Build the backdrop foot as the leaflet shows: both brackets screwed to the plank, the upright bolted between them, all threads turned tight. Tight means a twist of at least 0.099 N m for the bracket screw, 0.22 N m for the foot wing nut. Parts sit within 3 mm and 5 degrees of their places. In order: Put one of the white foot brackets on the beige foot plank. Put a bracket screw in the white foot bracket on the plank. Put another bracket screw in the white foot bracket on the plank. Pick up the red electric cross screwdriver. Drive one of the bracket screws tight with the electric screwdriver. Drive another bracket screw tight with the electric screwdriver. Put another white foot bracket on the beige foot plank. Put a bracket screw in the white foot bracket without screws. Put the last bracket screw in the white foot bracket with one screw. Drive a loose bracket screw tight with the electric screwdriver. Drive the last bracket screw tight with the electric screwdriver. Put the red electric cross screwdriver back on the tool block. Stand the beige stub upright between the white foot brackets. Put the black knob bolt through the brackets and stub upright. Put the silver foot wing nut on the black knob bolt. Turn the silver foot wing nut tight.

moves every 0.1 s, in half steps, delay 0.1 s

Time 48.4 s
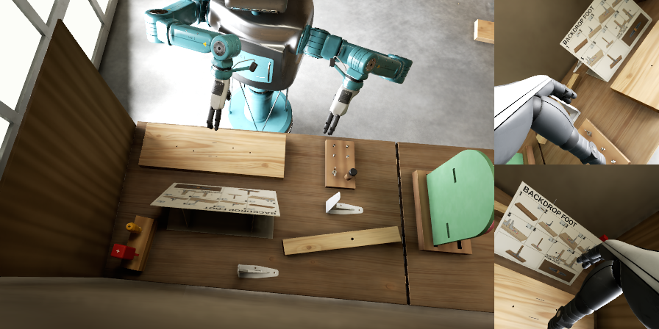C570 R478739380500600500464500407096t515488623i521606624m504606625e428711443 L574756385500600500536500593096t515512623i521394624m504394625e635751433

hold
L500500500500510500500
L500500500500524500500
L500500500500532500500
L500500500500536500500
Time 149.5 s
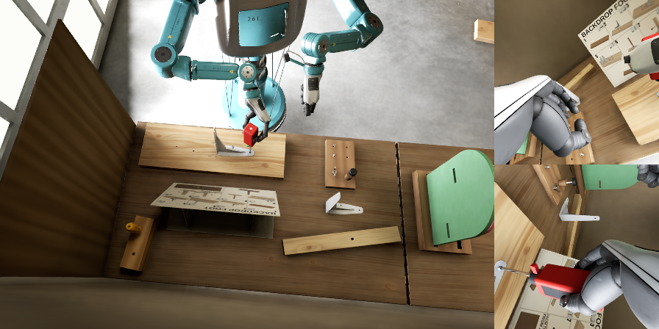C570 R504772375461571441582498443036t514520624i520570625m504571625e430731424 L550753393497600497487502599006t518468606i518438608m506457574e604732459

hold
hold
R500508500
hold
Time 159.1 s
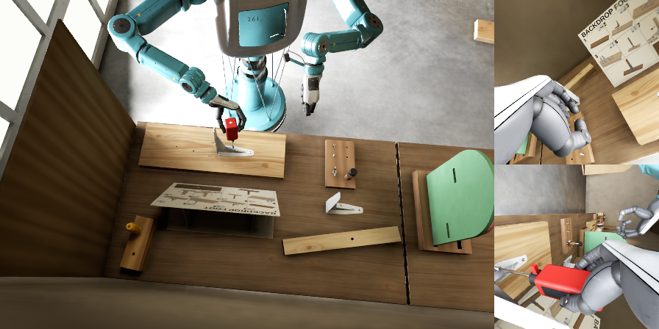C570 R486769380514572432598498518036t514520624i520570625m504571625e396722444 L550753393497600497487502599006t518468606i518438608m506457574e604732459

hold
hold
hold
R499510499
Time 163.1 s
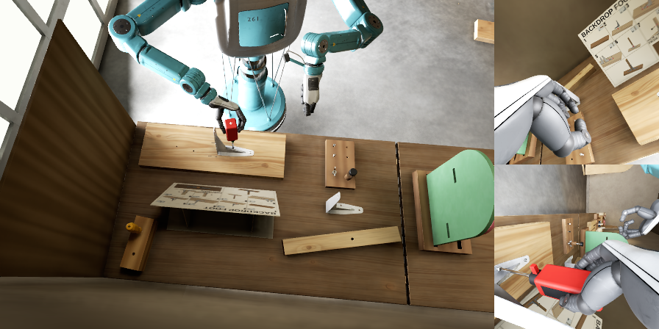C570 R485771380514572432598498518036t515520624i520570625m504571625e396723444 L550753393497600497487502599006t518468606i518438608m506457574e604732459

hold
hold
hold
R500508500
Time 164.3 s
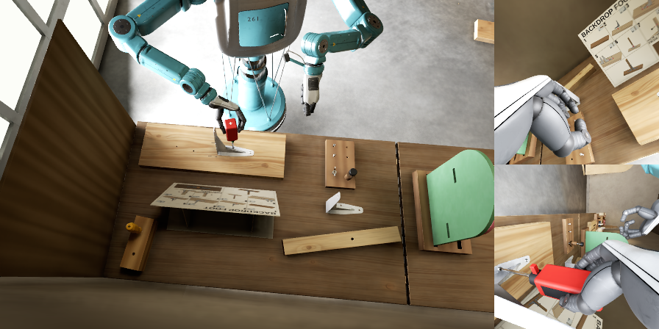C570 R485771380514572432598498518036t515520624i520570625m504571625e396723444 L550753393497600497487502599006t518468606i518438608m506457574e604732459

hold
R500508500
hold
hold
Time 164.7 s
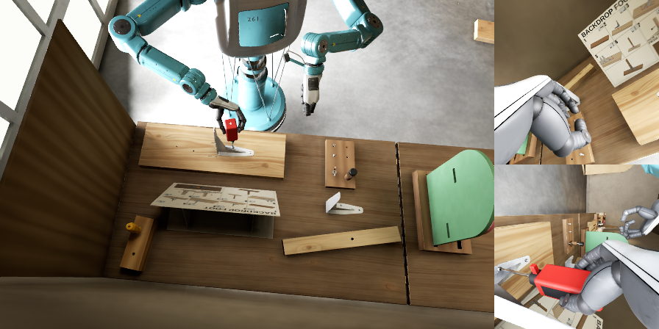C570 R485772380514572432598498518036t515520624i520570625m504571625e396723444 L550753393497600497487502599006t518468606i518438608m506457574e604732459

hold
R500508500
hold
hold
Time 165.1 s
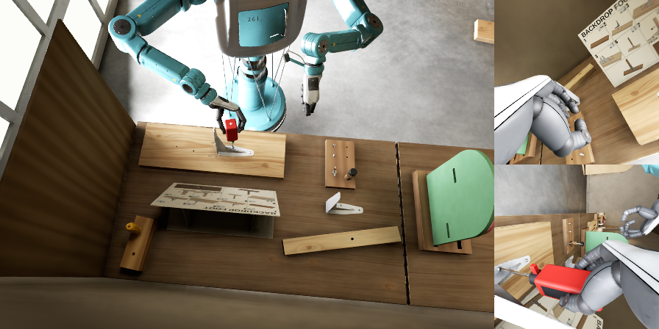C570 R486772380514572432598498517036t515520624i520570625m504571625e396723444 L550753393497600497487502599006t518468606i518438608m506457574e604732459

R499508501
hold
R500508500
hold
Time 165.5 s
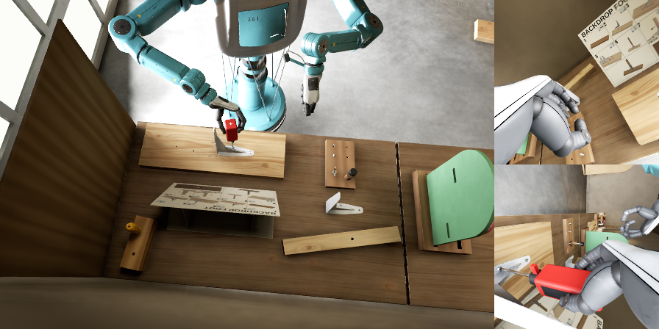C570 R485772380514572432598498518036t515520624i520570625m504571625e396723444 L550753393497600497487502599006t518468606i518438608m506457574e604732459

R500508500
hold
hold
hold
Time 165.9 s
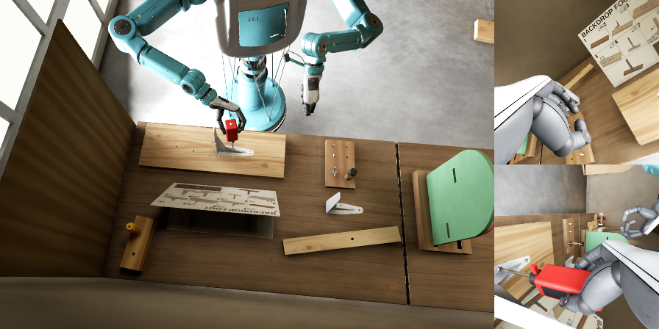C570 R486772380514572432598498518036t514520624i520570625m504571625e396723444 L550753393497600497487502599006t518468606i518438608m506457574e604732459

R497508500t508533490
hold
R496508499t510535489
hold
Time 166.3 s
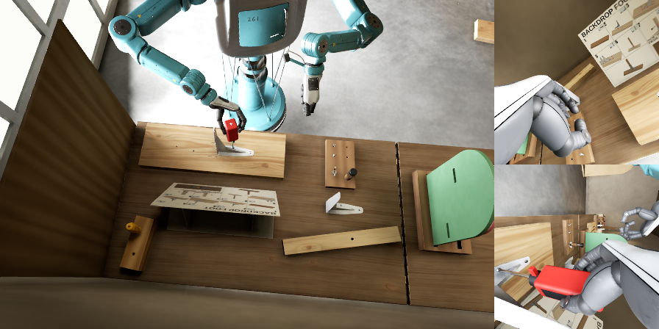C570 R486772380515572432598498519036t512519625i521569625m504571624e396723444 L550753393497600497487502599006t518468606i518438608m506457574e604732459

hold
hold
Rt512535489
hold
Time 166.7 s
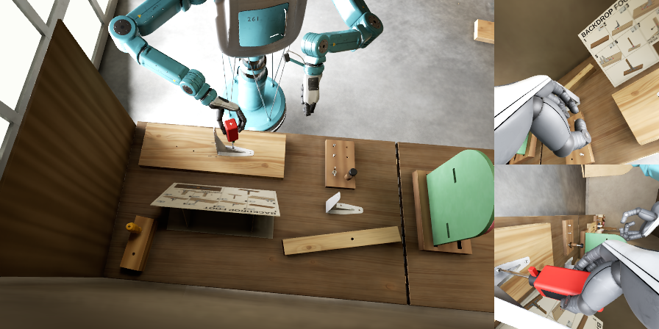C570 R486772380515572432598497519036t512519625i521568625m504571624e396723444 L550753393497600497487502599006t518468606i518438608m506457574e604732459

hold
hold
hold
hold
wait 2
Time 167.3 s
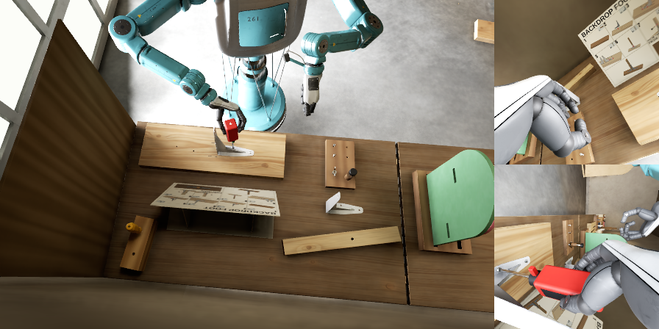C570 R486772380515572432598498519036t513518625i521569625m504571624e396723444 L550753393497600497487502599006t518468606i518438608m506457574e604732459

Rt513535489m500490498
hold
hold
hold
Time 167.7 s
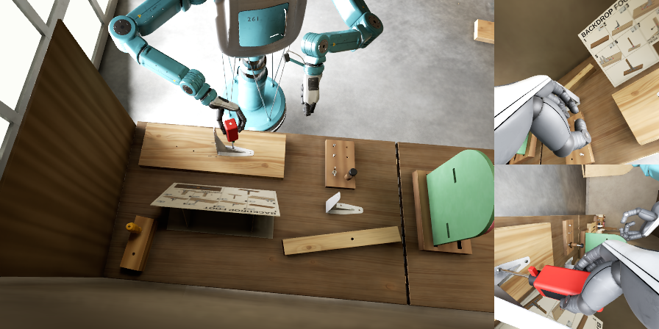C570 R486772380515572432598498519036t513518625i521568625m504571624e396723444 L550753393497600497487502599006t518468606i518438608m506457574e604732459

hold
hold
R497504497t514536488i499481494
R497498497
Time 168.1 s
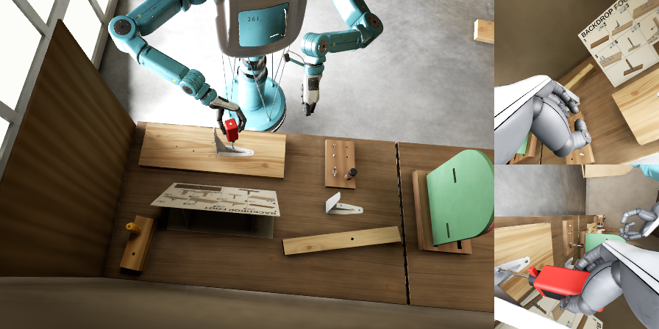C570 R486772380515572432598498519036t513518625i521568625m504571624e396723444 L550753393497600497487502599006t518468606i518438608m506457574e604732459

hold
R496498499
R497498500500500500500
R499498499501496499500
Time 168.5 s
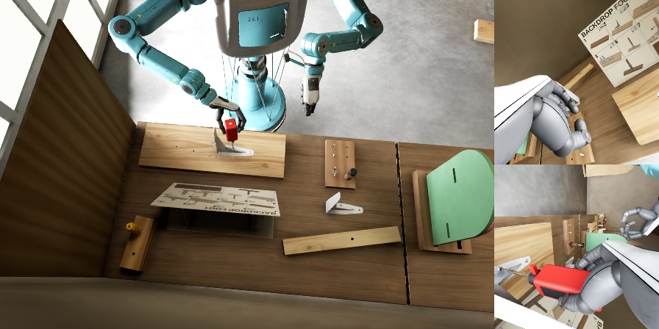C570 R485772380514572432598499519036t517519625i521570625m504571625e396723444 L550753393497600497487502599006t518468606i518438608m506457574e604732459

R499498499501494499500
R499498499501492499500
R499496499501490499500t508534489i500479493e500494500
R500496500501490499500
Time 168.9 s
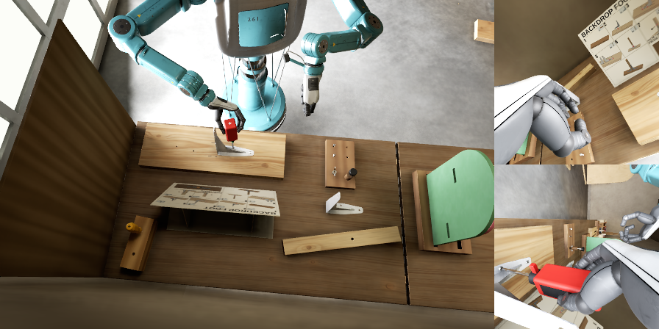C570 R485771380519573434597499526036t519519625i521570625m504570625e396722444 L550753393497600497487502599006t518468606i518438608m506457574e604732459

R501496501500490497500
R501496501500490497500t504534489
R500494500500492497500
R501494501500494497500
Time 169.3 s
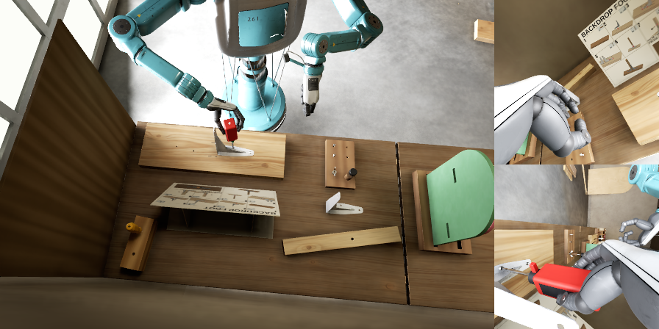C570 R485771380523573435595499532036t519519625i522570625m504570625e396722444 L550753393497600497487502599006t518468606i518438608m506457574e604732459

R501496501501494499500
R500496500501496499500t500534489i499478493m500492497
hold
hold
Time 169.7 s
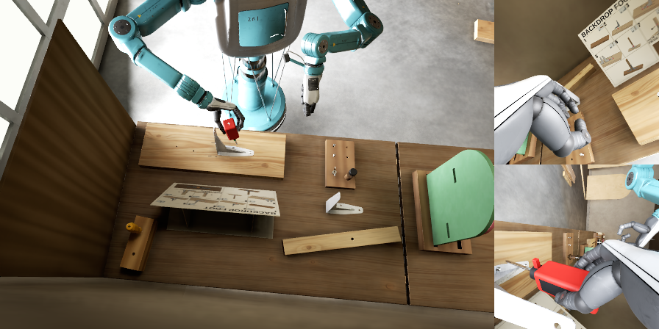C570 R485770380526573436593498536035t523520625i521570625m504569625e396723444 L550753393497600497487502599006t518468606i518438608m506457574e604732459

Rt498534489
hold
Rt497534489
hold
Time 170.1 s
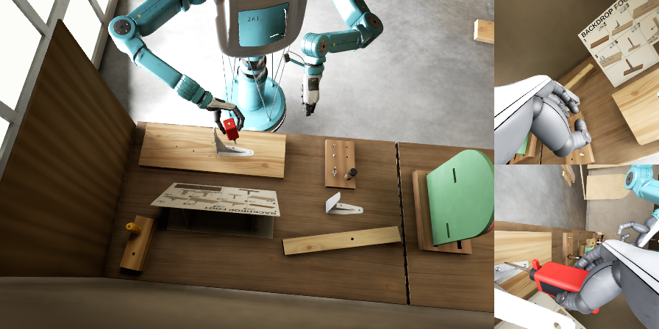C570 R485770380526573436593498536035t521520625i521570625m504569625e396723444 L550753393497600497487502599006t518468606i518438608m506457574e604732459

R499496501
R499490501
R501480499t499533490
R511462497499502501500
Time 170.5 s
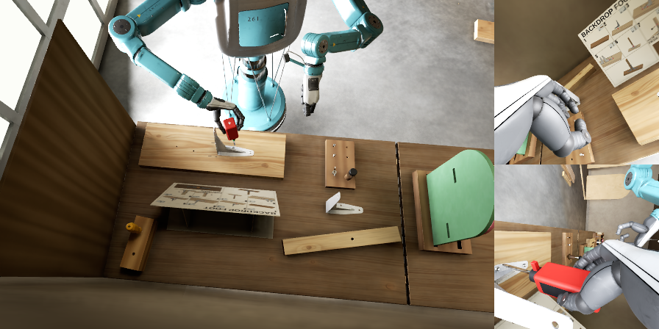C570 R485769380526573436593498536036t519520625i521570625m504570625e396723444 L550753393497600497487502599006t518468606i518438608m506457574e604732459

R528450494497504503500
R557460486496510507500e541468462
R579480480494514509500e562466446
R578502481493514507500
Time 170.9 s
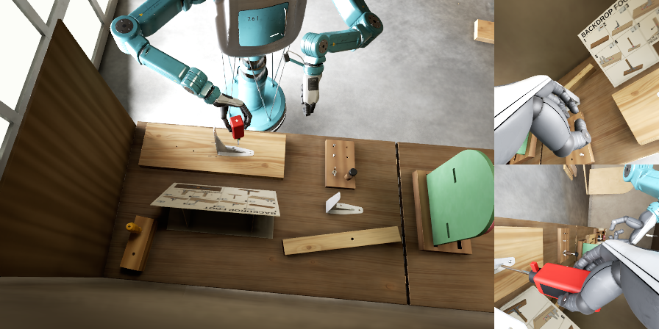C570 R494761377520572433595502531036t517520625i521570625m504570625e400719440 L550753393498600497487503599006t518468606i518438608m506457574e604732459

R559522486494510506500t500533489m501490496
R531530491497506503500
R510534499
R499522501
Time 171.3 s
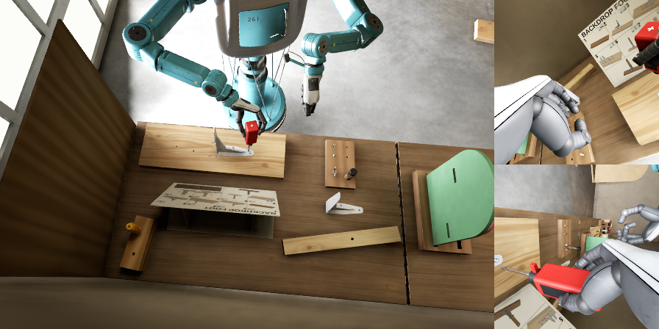C570 R504766374513571430597506524036t517520624i522570625m505571625e411717431 L550753393497600497487502599006t518468606i518438608m506457574e604732459

R499508501
hold
hold
R497500503501500496500
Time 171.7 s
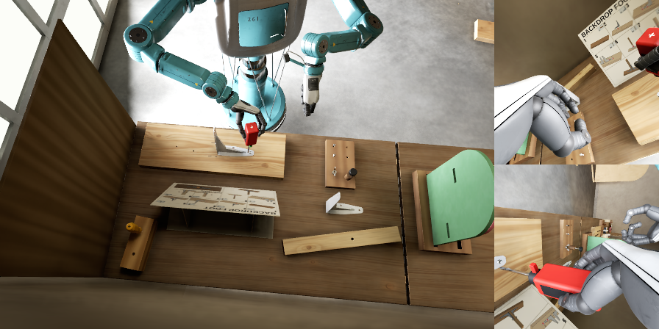C570 R504768374513570430597506524036t516520624i522570625m505571625e411718431 L550753393497600497487502599006t518468606i518438608m506457574e604732459

R496500504504500490500
R494500503504500490500
R496500501504500493500
R499504501
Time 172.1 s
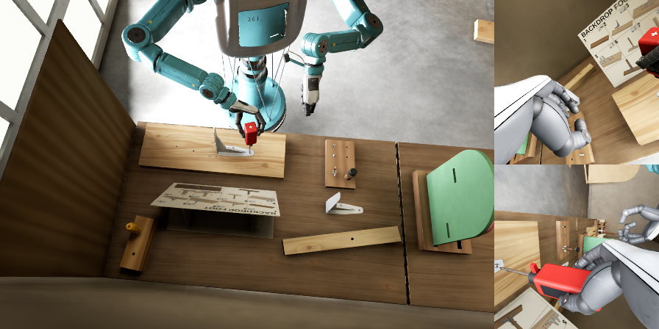C570 R503768375517571432597500525036t516520624i522570625m505571625e410719432 L550753393497600497487502599006t518468606i518438608m506457574e604732459

R501506501501500499500
R500506500
R500506500
R501504499
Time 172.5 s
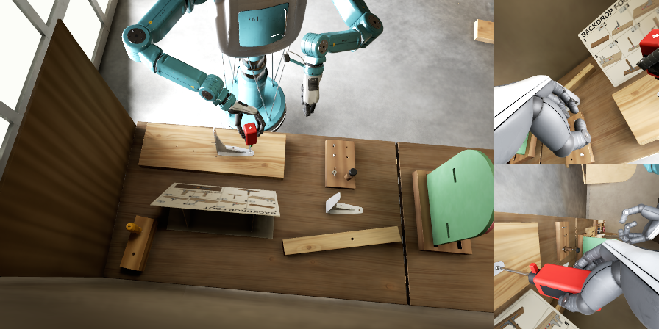C570 R503770375518572433597499525036t516520624i522570625m505571625e409720432 L550753393497600497487502599006t518468606i518438608m506457574e604732459

R501502499
R501502499
R501502499
R500502500
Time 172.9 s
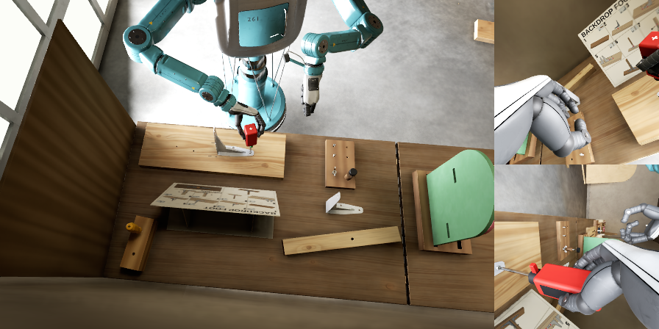C570 R503771374518572433597499525036t516520624i522570625m505571625e410721432 L550753393497600497487502599006t518468606i518438608m506457574e604732459

hold
R499502501
R499502501
hold
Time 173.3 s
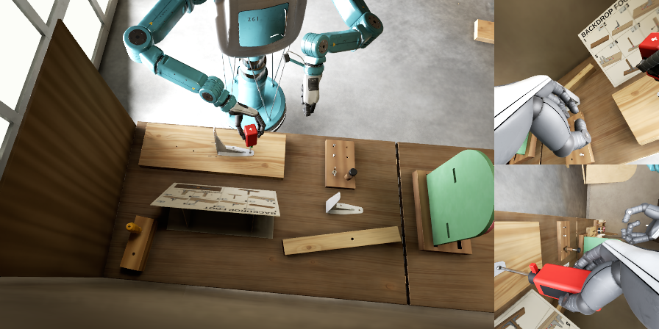C570 R503771374518572433597499525036t516520624i522570625m505571625e410721432 L550753393497600497487502599006t518468606i518438608m506457574e604732459

hold
R501506501
R501508501
R499508501
R497508500
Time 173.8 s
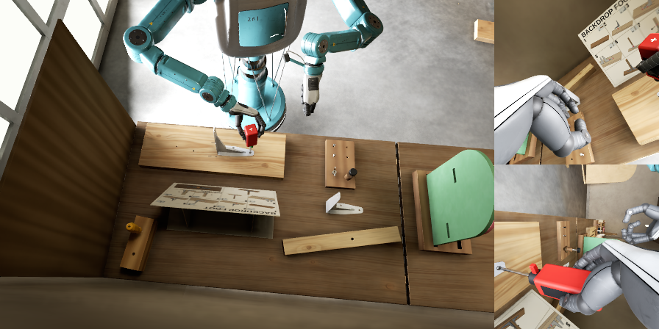C570 R504772375518571432597498525036t515520624i522570625m505571625e410721432 L550753393497600497487502599006t518468606i518438608m506457574e604732459

hold
hold
hold
hold
hold
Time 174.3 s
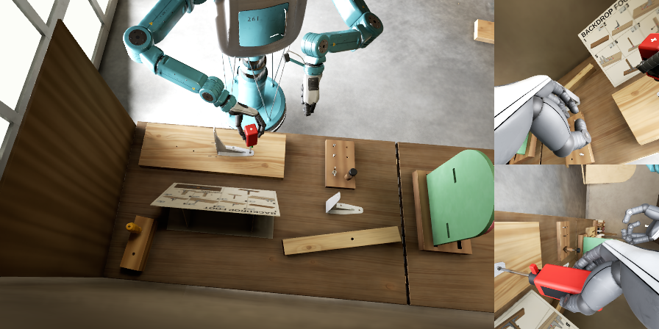C570 R504772375519571432597498525036t514520624i522570625m505571625e410722432 L550753393497600497487502599006t518468606i518438608m506457574e604732459

hold
hold
hold
hold
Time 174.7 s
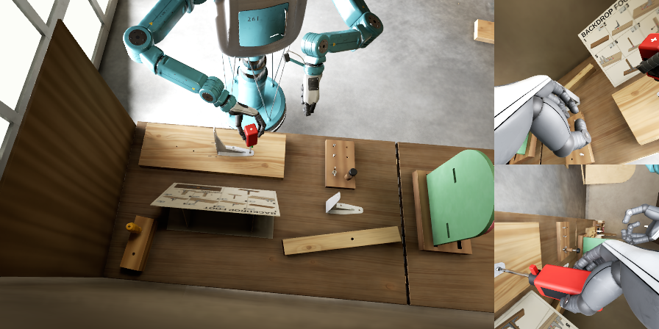C570 R504772375519571433597498525036t513519624i522569625m505571624e410722432 L550753393497600497487502599006t518468606i518438608m506457574e604732459

Rt505534489m500489497
hold
hold
hold
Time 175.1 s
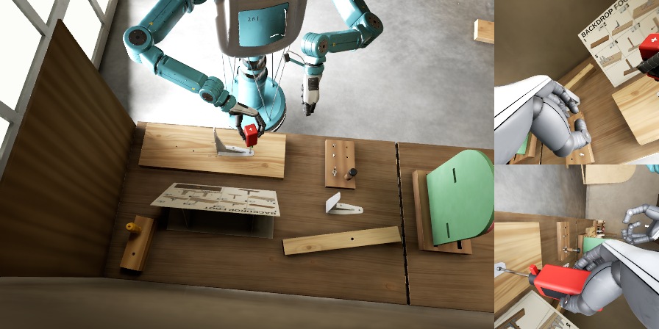C570 R504772375519571433597498525036t513519624i522569625m505571624e410722432 L550753393497600497487502599006t518468606i518438608m506457574e604732459

Rt506534489
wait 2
R499502499
R499498499
R499496499
hold
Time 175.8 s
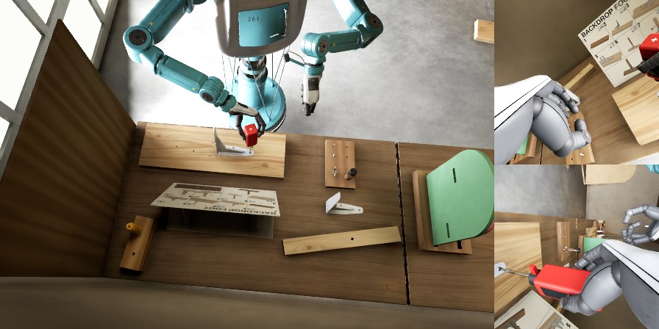C570 R504772375519572433597498525036t514519624i522569625m505571624e410721432 L550753393497600497487502599006t518468606i518438608m506457574e604732459

R499496499500500500500
R499496499500496500500
R497496500499492501500
R497494500499490501500e500492500
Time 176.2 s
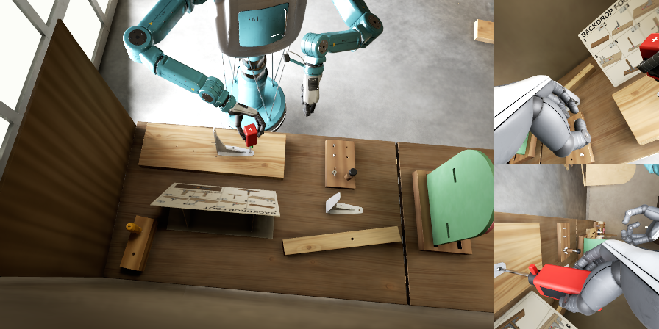C570 R503772375520572434596499528036t515519624i522570625m505571625e410721432 L550753393497600497487502599006t518468606i518438608m506457574e604732459

R499494499500490500500
R499494499500490500500
R500494500500490500500
R499496501500490500500
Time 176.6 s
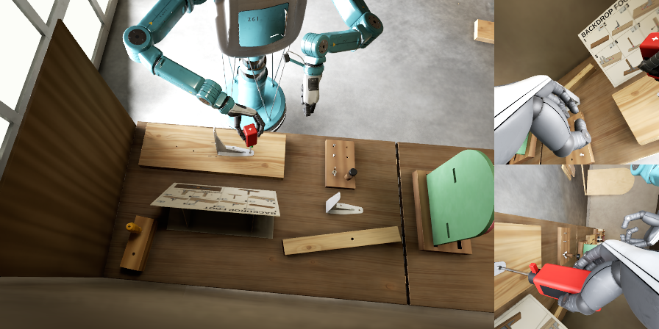C570 R503771375525572435594499535036t517519624i522570625m505571625e410722432 L550753393497600497487502599006t518468606i518438608m506457574e604732459

R500496500500492500500
R499496499500494500500
R499496501500494500500
R499496501500494500500
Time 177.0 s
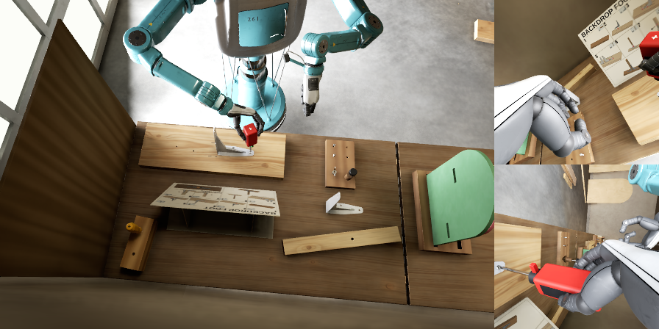C570 R503770374528572437592499540036t517519624i522570625m505571625e410723432 L550753393497600497487502599006t518468606i518438608m506457574e604732459

hold
hold
hold
R500488500
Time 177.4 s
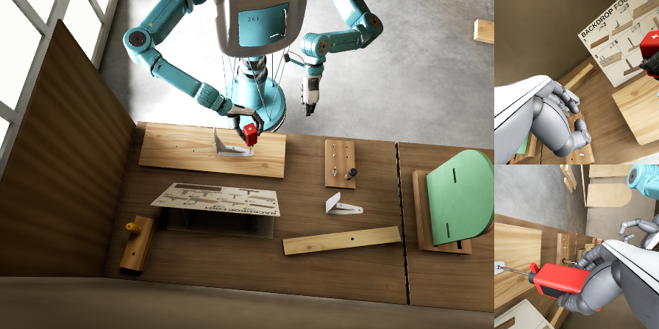C570 R503770375530572437591499542036t517519624i522570625m505571625e410723432 L550753393497600497487502599006t518468606i518438608m506457574e604732459

R499476501
R489456511
R476444521501500499500e473472519
R452448537503500500500e453474536
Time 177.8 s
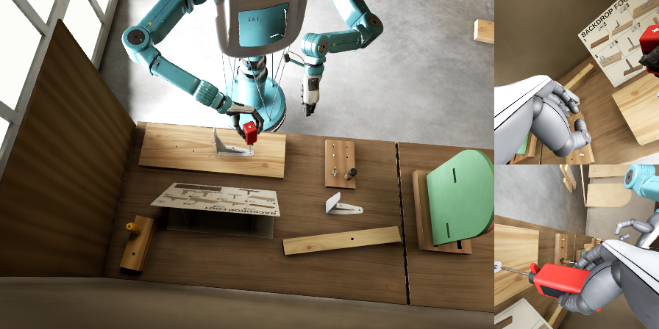C570 R502765375530572437591499542036t517519624i522570625m505571625e408722433 L550753393497600497487502599006t518468606i518438608m506457574e604732459

R434462550504500501500e437484553
R421470551e435494563
R417470547e438498568
R412468540e442500572
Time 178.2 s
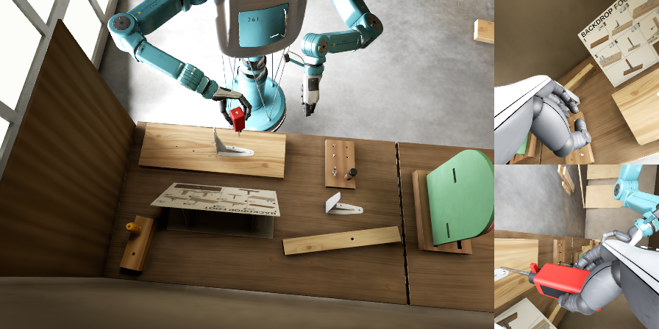C570 R489756385530573439591498542036t517519624i522570625m505571625e397718443 L550753393497600497487502599006t518468606i518438608m506457574e604732459

R411472533500500500500e447504574
R410470526497500500500e454500572
R412472526
R428474522
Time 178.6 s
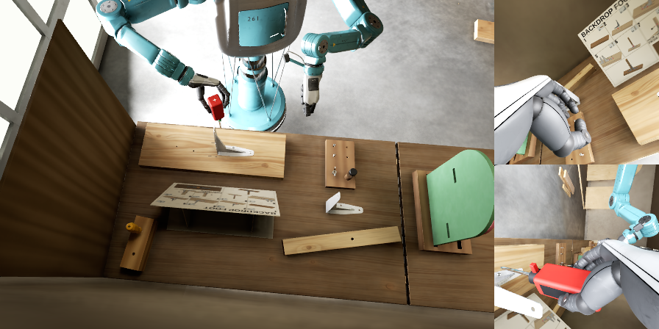C570 R470750392530572438591498542036t517519624i522570625m505571625e385718459 L550754393497600497487502599006t518468606i518438608m506457574e604732459

R451482516
R476492507500500500500
hold
R499498499
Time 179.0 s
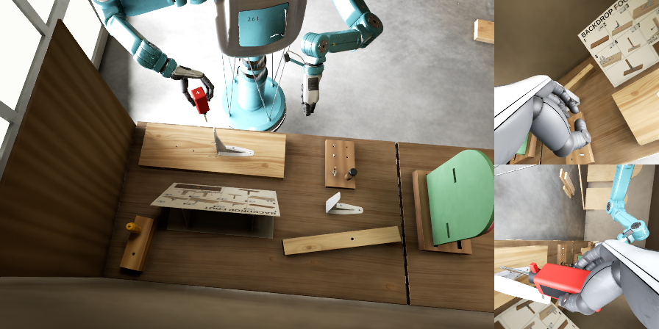C570 R459746396530572438591499542036t517519624i522570625m505571625e381718468 L550753393497600497487502599006t518468606i518438608m506457574e604732459

hold
B501501499
Rt501534489m500490497 B502503495
B504508486
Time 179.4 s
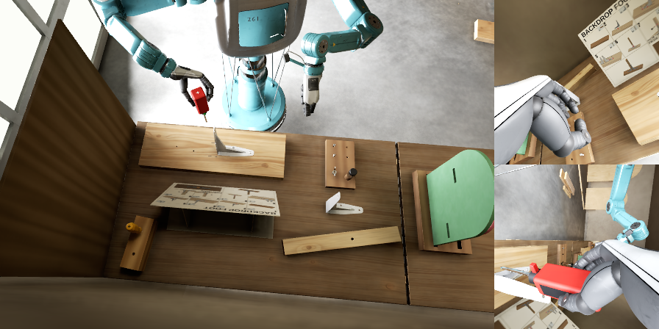C570 R459746395530572438591498542036t517519624i522570625m505571625e381718468 L550753393497600497487502599006t518468606i518438608m506457574e604732459

B506514476
R501498501 B509520466
B512525457
B514529449
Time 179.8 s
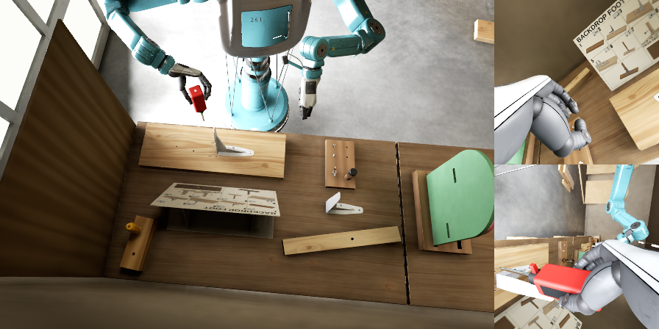C570 R456746398526572436593498536036t516519624i522570625m505571625e384718476 L547753389497600497494502600006t518468606i518438608m506457574e605732451

B516533441
B518537435
B520540430
B522542427
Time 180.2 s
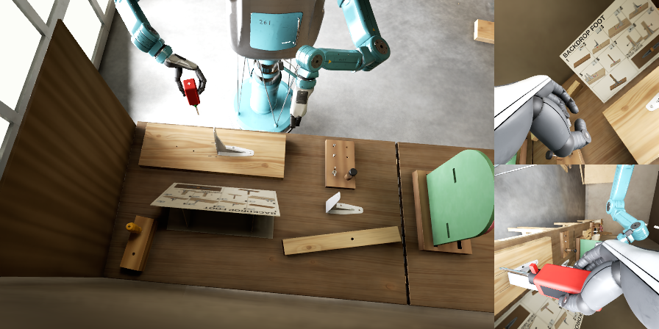C570 R450746406512572432599498516036t516519624i522570625m505571625e397718500 L537753379497600498515502599006t518468606i518438608m506457574e606732425

B523543424
B523543422
B522543422
B522543423
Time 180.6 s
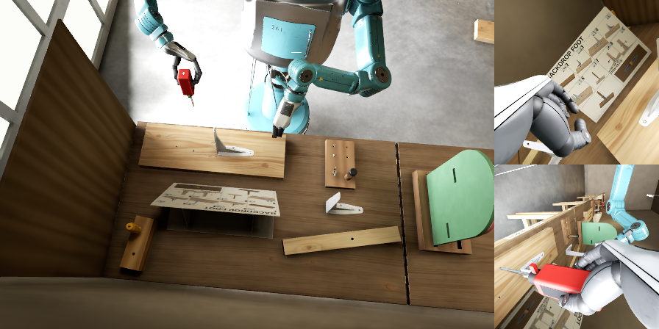C570 R445746415498572431600499495036t516519624i522570625m505571625e410718516 L525753371497600499535502594006t518468606i518438608m506457574e603732404

B522542426
B520540430
B518537435
B517533441
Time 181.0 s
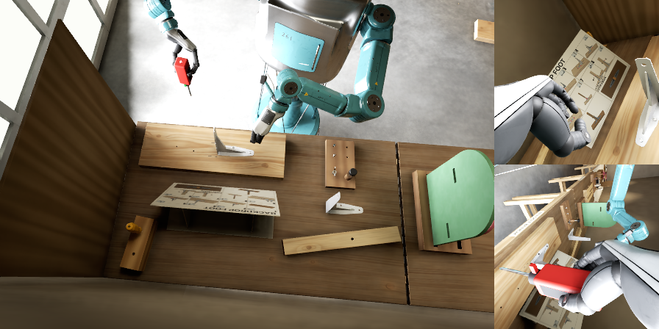C570 R442746427482572433596499472036t516519624i522570625m505571625e431718533 L509753365496600500555502583006t518468606i518438608m506457574e593732380

B515529448
B512525456
B509521465
B507515474
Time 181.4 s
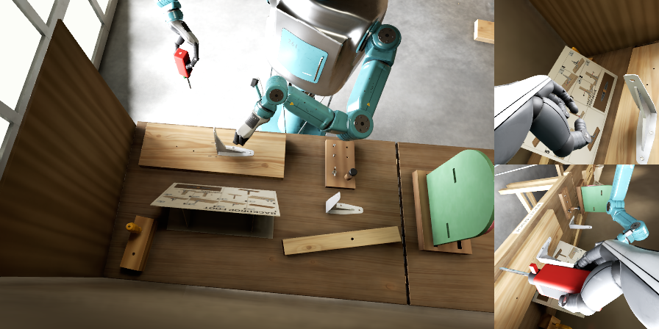C570 R442746435471572437590499457036t516519624i522570625m505571625e448718542 L498753363496600500568502573006t518468606i518438608m506457574e583732364

B504509484
B501503493
hold
hold
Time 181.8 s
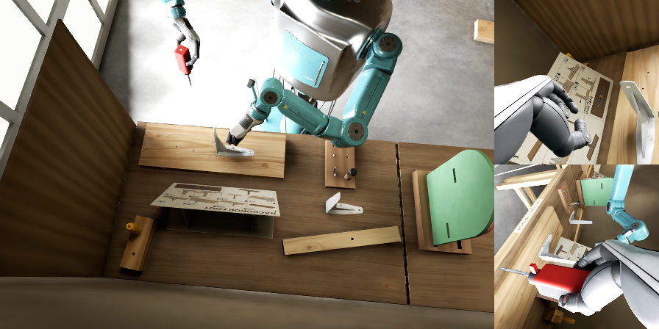C570 R442746438468572439588499452036t516519624i522570625m505571625e454718544 L494753363496600501572502569006t518468606i518438608m506457574e579732359

hold
hold
hold
hold
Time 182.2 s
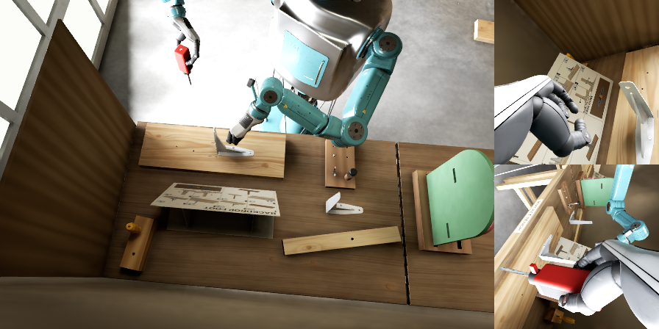C570 R442746438468572439588499452036t516519624i522570625m505571625e454718544 L494753363496600500572502569006t518468606i518438608m506457574e579732359

R500500500 L500502500
R500510500e499512499 L500512500e492532506
R500528500e499530499 L499530499e482570510
R499544499e499542499 L499546499e477590511
R499546499e499544499 L499548499e479590513
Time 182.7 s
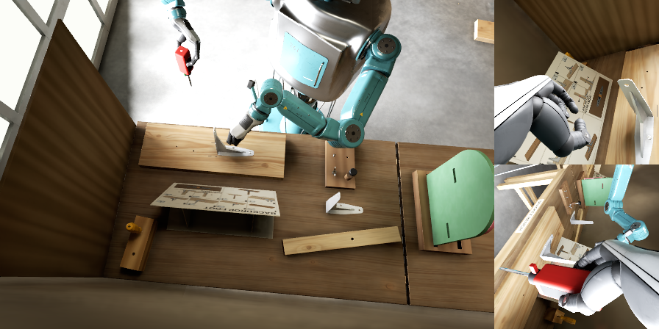C570 R442749438468572439588499452036t516519624i522570625m505571625e454721544 L494757364496600501572502569006t518468606i518438608m506457574e577739360

R501540501e500540500 L501544501e477584514
R503530503e500536500 L503532503e476572513
Re501512501 Le476550513
R501502501
